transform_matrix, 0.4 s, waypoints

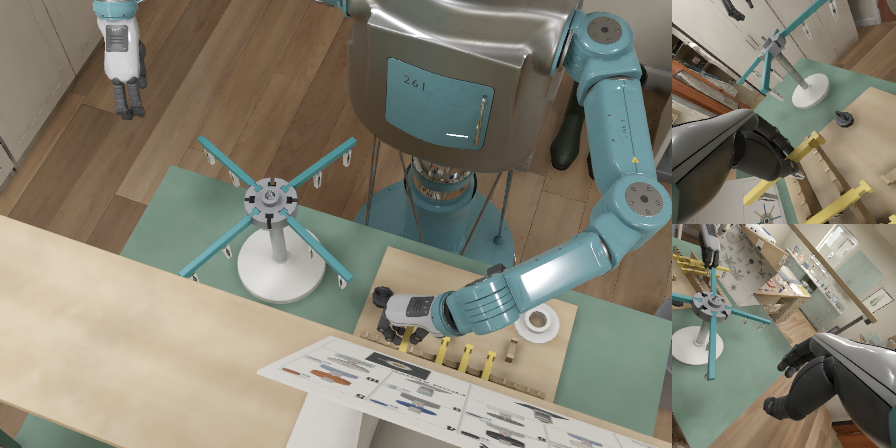R 426 -419 333, 0 0 -100, 94 34 0, 44, tips 15 17 124, 22 76 125, 4 76 125. L 581 107 157, 6 0 -100, -5 100 0, 7, tips 14 -36 125, 22 -58 126, 4 -58 127. Base. Camera 1098 232 1400, -46 -21 -86, -38 92 -2
right matrix: -0.344 0.939 0.003 0.426 0.939 0.344 -0.002 -0.419 -0.003 0.002 -1.000 0.333; gripper: 0.044; thumb: 0.015 0.017 0.124; index: 0.022 0.076 0.125; middle: 0.004 0.076 0.125
left matrix: -0.997 -0.052 0.059 0.581 -0.052 0.999 -0.002 0.107 -0.059 -0.005 -0.998 0.157; gripper: 0.007; thumb: 0.014 -0.036 0.125; index: 0.022 -0.058 0.126; middle: 0.004 -0.058 0.127
base: 0.000 0.000 0.000

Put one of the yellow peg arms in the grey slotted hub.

right matrix: -0.344 0.939 0.003 0.426 0.939 0.344 -0.001 -0.420 -0.002 0.002 -1.000 0.333; index: 0.022 0.075 0.125
left matrix: -0.976 -0.206 0.067 0.567 -0.207 0.978 -0.007 -0.007 -0.064 -0.021 -0.998 0.271; gripper: 0.000; thumb: 0.013 -0.048 0.122; index: 0.021 -0.053 0.125; middle: 0.004 -0.051 0.124
